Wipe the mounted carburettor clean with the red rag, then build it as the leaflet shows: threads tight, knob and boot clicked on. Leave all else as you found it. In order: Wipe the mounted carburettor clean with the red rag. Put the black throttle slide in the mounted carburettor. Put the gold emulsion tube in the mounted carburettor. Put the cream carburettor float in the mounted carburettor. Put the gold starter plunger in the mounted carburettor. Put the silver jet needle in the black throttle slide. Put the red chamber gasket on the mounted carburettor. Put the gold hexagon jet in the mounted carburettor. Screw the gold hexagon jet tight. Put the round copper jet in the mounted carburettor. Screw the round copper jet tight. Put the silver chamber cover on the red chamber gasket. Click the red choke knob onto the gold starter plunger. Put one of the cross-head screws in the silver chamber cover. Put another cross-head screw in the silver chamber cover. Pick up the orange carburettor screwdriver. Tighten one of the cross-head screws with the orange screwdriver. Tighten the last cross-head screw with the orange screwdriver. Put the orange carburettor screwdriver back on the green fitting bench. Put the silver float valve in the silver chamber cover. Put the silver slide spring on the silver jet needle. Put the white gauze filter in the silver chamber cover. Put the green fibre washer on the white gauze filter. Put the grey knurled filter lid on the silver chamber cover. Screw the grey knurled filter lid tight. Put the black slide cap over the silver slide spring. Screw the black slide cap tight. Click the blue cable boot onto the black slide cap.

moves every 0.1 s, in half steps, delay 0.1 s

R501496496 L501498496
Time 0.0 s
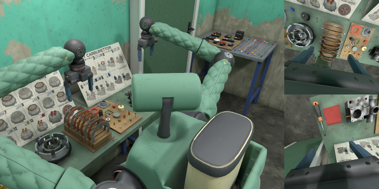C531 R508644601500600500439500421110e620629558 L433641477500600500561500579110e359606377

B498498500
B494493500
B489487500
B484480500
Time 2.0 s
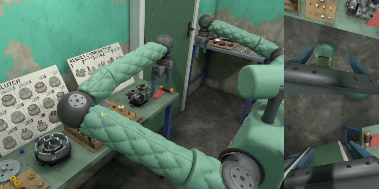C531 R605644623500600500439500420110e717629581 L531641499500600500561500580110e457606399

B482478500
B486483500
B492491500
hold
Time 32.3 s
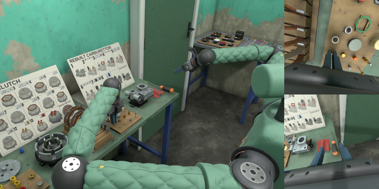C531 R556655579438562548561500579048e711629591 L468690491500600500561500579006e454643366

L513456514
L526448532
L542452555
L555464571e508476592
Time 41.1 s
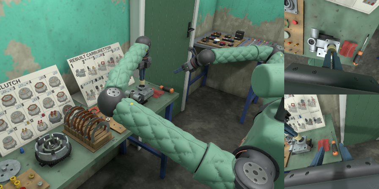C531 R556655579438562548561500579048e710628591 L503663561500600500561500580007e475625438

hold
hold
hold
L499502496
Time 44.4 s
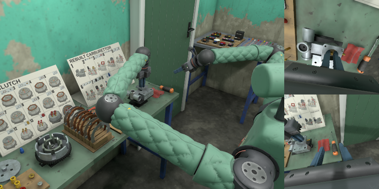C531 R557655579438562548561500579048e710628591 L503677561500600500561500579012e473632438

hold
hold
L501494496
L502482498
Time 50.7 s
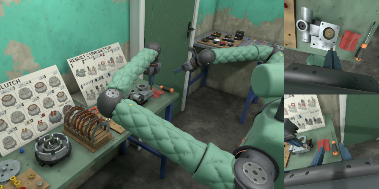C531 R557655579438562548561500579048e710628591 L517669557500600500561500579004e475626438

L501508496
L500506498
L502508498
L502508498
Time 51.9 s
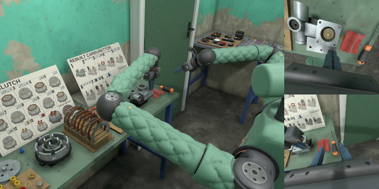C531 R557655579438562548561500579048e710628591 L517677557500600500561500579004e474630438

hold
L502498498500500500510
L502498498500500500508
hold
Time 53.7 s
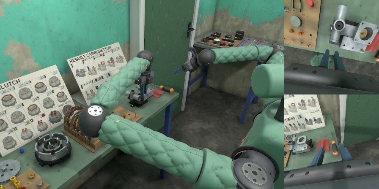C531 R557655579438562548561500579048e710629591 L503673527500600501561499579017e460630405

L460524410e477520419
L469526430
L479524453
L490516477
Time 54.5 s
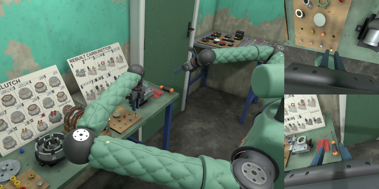C531 R557655579438562548561500579048e710629591 L495680509500600501561500579017e456635389

hold
L501512496
L501528496
L499532496
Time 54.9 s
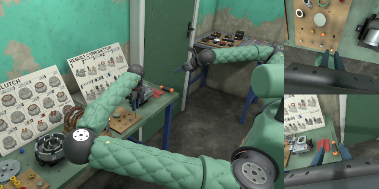C531 R557655579438562548561500579048e710629591 L495683508500600500561500579017e455636388

L500522498
L500512498
hold
L502498498500500500500
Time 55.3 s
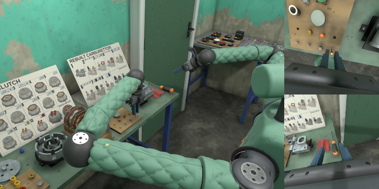C531 R556655579438562548561500579048e710629591 L495687508500600500561500579017e455638388

L502498498500500500483
hold
hold
hold
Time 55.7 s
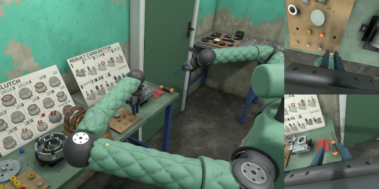C531 R557655579438562548561500579048e710629591 L495687508500600500561500579007e455638388

hold
hold
L500484498
L500468500
L498452513
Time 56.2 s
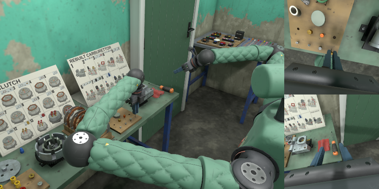C531 R556655579438562548561500579048e710629591 L495684509500600500561500579007e455637389

L497442531
L494444556e515474560
L490446579e523470583
L489446589
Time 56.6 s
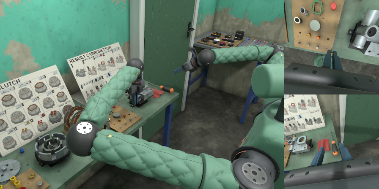C531 R557655579438562548561500579048e710629591 L493673521500600500561500579007e458630400

L487448590
L487446588
L490452581
L492476560
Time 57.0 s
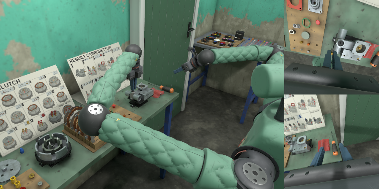C531 R556655579438562548561500579048e710629591 L490662540500600500561500579007e465625417

L494502538
L497508515
hold
hold
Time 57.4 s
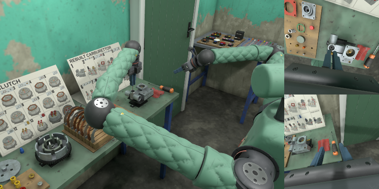C531 R556655579438562548561500579048e710629591 L490663545500600500561500579007e466626422

hold
L502498498
L502502498
L502508498
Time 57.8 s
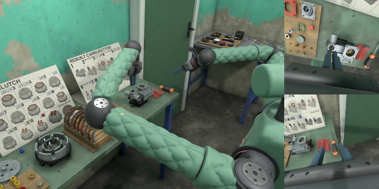C531 R557655579438562548561500579048e710629591 L490663545500600500561500579007e466626422

L501510496
L501508496
L502508498
L502508498
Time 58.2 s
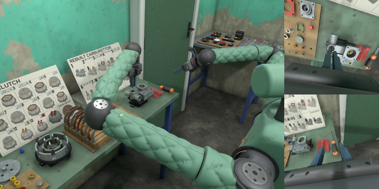C531 R557655579438562548561500579048e710629591 L490666545500600500561500579007e466627422

L499508496
L499508496
L500508498
L502508498
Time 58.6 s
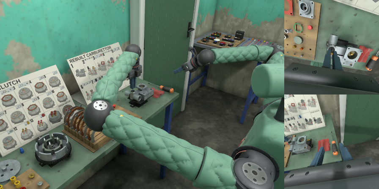C531 R557655579438562548561500579048e710629591 L490669545500600500561500579007e466629422

L502508498
L499508496
L499508496
L502508498
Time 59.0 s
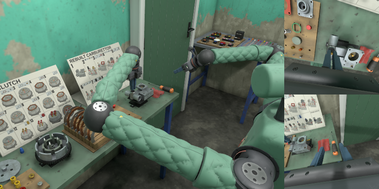C531 R557655579438562548561500579048e710629591 L490671545500600500561500579007e465630421

L502508498
L499508496
L499504496
hold
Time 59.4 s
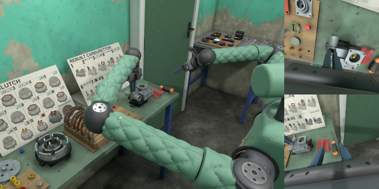C531 R557655579438562548561500579048e710629591 L490673545500600500561500579007e465631421

hold
L502498498500500500510
L502498498500500500507
hold
hold
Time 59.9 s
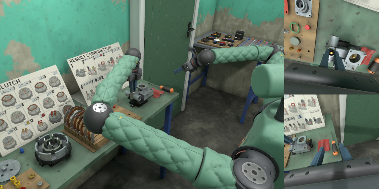C531 R557655579438562548561500579048e710629591 L490673545500600500561500579014e465631421

hold
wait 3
L499484496
L497474494
L482470489
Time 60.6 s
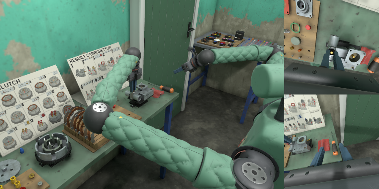C531 R556655579438562548561500579048e710629591 L490671545500600500561500579014e465630421

L464476482e498492490
L440494470
L422514461500500500540
L413528458500500500540
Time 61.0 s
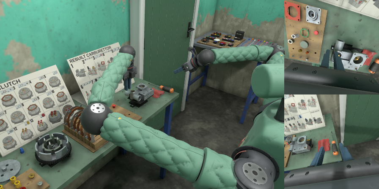C531 R557655579438562548561500579048e710629591 L478670539500600500561500579014e463630414

L413526458500500500540
L418526460500500500532
L418526460
L413526458
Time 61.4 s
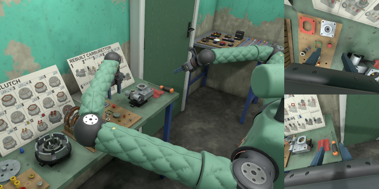C531 R557655579438562548561500579048e710629591 L459677531500600500561500579067e459635405

L416524460
L415528458e492518475
L420528459
L440524470
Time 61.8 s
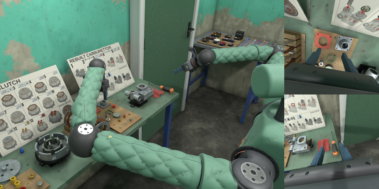C531 R556655579438562548561500579048e710629591 L441683523500600500561500579067e456638397

L464522482
L484512491
hold
hold
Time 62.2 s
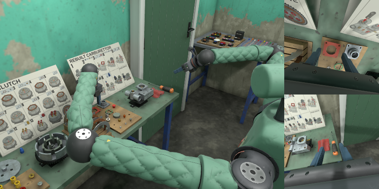C531 R557655579438562548561500579048e711629591 L436686520500600500561500579067e456640395

L501510496
L499524496
L499528496
L502522498
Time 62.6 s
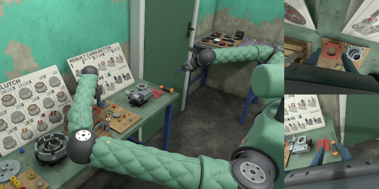C531 R556655579438562548561500579048e710629591 L436691520500600500561500579067e456642395

L502510498
hold
hold
L502498498500500500488
hold
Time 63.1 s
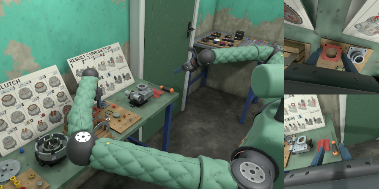C531 R557655579438562548561500579048e711629591 L436692520500600500561500579067e455643395

hold
L500496498500500500496
hold
hold
hold
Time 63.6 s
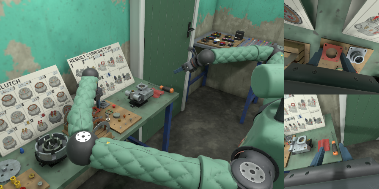C531 R557655579438562548561500579048e711629591 L436693520500600500561500579058e456643395

L501478496
L504454497
L513428504
L527418514
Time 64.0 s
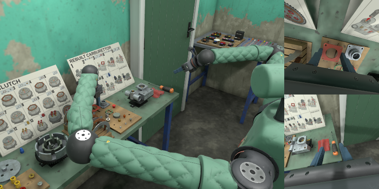C531 R556655579438562548561500579048e711629591 L437684521500600500561500579058e456639396

L554432529
L577456543
L591472553e519484560
L595478554
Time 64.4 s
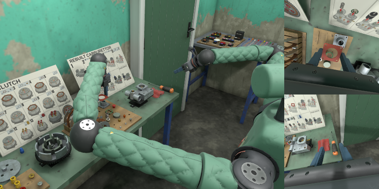C531 R557655579438562548561500579048e711629591 L452674530500600500561500579058e459633404

L597480554
L597482552
L595480552
L595482554
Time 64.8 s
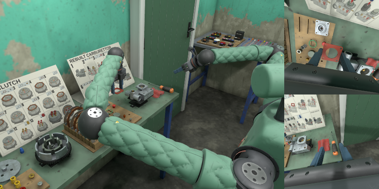C531 R556655579438562548561500579048e710629591 L473670543500600500561500579058e464630417

L595482554
L595480554e538488575
L595480552502500500500e540486574
L592484551
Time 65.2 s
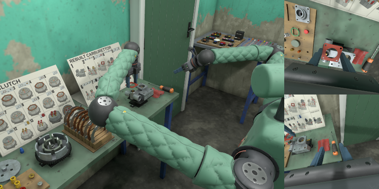C531 R557655579438562548561500579048e710629591 L493666555500600500561500579058e471626431

L567504535
L536522520
L511518506
L504504499
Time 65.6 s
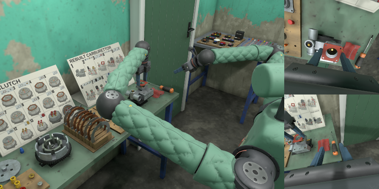C531 R556655579438562548561500579048e710628591 L503669561500600500561500579058e474628438

L501496496
hold
hold
L502502498
